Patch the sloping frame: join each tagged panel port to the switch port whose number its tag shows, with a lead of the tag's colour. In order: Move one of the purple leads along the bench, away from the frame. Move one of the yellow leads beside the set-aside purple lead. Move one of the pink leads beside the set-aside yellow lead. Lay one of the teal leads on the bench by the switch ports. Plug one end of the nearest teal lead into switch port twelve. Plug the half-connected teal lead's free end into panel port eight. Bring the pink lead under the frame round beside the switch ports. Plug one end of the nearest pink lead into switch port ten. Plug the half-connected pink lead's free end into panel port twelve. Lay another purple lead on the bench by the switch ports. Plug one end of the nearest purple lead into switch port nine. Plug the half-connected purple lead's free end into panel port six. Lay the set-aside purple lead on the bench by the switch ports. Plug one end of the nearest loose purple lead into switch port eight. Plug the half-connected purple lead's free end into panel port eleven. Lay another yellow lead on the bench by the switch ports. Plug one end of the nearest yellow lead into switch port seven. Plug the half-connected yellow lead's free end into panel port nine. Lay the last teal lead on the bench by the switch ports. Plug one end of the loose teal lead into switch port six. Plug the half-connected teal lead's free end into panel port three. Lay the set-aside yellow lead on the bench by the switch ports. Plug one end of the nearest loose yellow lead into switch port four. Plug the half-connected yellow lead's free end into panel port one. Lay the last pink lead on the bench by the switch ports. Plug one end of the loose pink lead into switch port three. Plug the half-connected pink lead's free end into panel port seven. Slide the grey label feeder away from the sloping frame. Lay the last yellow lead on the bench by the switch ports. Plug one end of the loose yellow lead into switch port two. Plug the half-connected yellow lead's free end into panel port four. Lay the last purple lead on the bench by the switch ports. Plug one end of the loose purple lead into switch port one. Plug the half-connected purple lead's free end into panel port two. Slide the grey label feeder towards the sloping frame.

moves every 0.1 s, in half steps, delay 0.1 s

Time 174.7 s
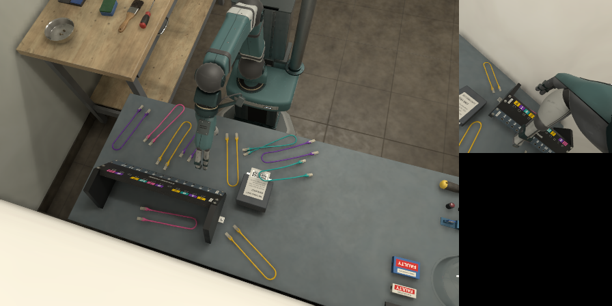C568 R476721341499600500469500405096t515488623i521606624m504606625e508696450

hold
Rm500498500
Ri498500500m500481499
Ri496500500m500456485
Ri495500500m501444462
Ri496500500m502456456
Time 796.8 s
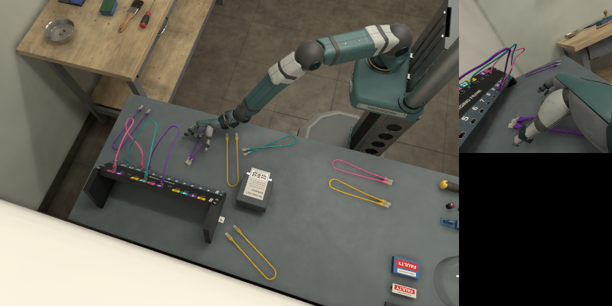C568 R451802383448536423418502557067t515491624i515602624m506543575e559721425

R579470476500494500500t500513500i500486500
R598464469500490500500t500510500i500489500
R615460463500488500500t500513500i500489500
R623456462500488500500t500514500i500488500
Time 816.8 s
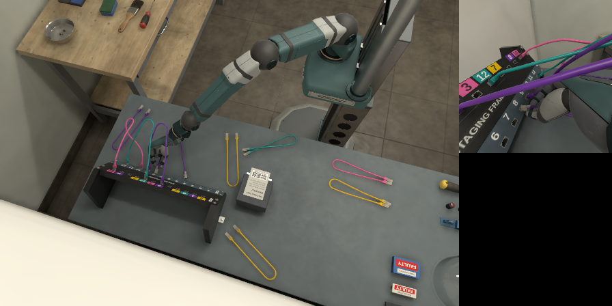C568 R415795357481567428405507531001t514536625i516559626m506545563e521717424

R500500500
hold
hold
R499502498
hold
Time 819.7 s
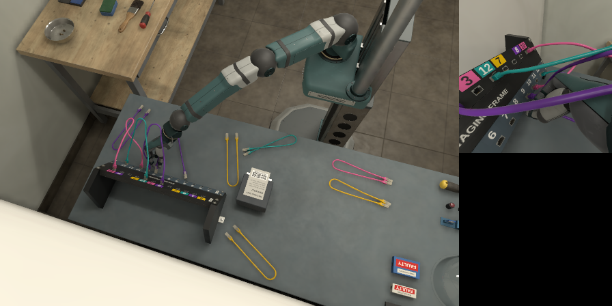C568 R413795356495580440404512524000t514536625i516558626m506545563e520726423

hold
hold
hold
hold
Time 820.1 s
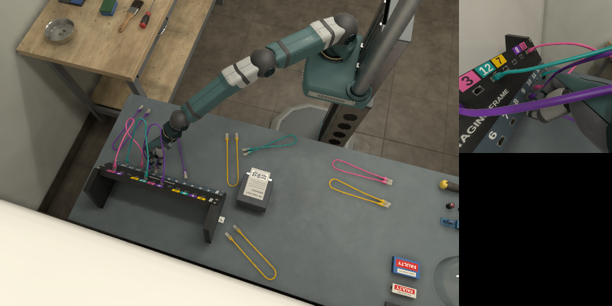C568 R413795356495580440404512524000t514536625i516558626m506545563e520727423

hold
R502502490
R504502489
R506502489
R505502487502498499500
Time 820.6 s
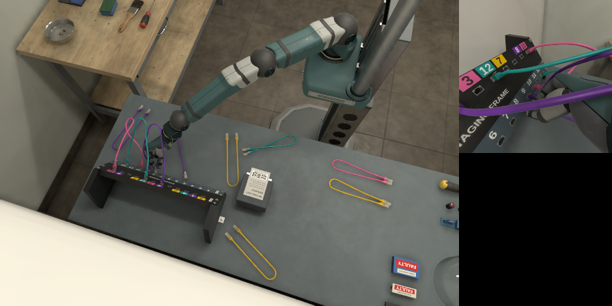C568 R414795356495580440404512524000t514536625i516558626m506545563e520727423

R505502487
hold
R504504489500498500500
R504504489
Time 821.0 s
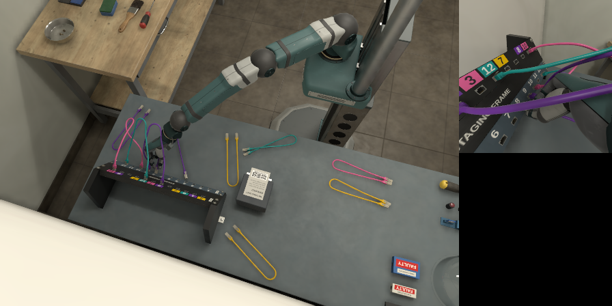C568 R414794355495580440404512524000t514536625i516558626m506545563e520727423

hold
hold
hold
hold
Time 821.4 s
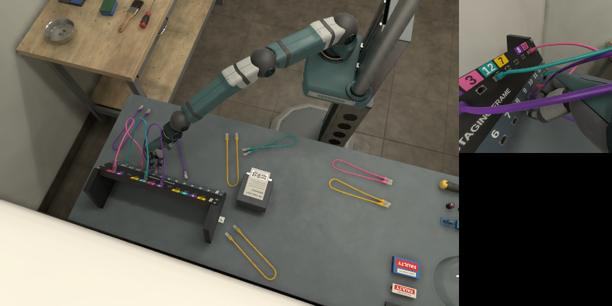C568 R414794355495580440403512523000t514536625i516558626m506545563e520726423

R504504489
R506506489
R505506487
R505506487
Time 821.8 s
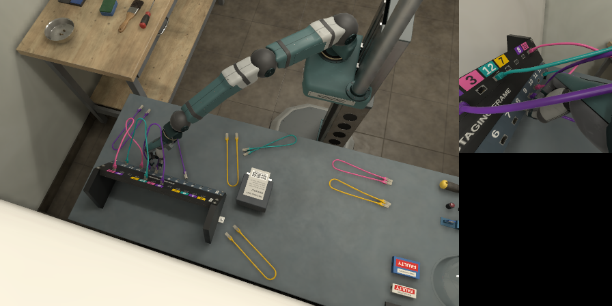C568 R414794355495580440403512523000t514536625i516558626m506545563e520726423

hold
hold
hold
R503504492
